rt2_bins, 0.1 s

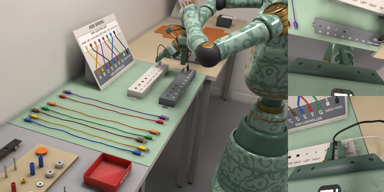R 598 2 83, 70 0 -71, 1 -100 0, 11. L 411 214 180, -1 0 -100, -1 -100 0, 23. Base. Camera 80 1649 729, 30 -84 -45, -93 -37 7

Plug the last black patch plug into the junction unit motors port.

0 127 129 127 128 128 128 255 128 128 128 128 128 128 202 128 128 128
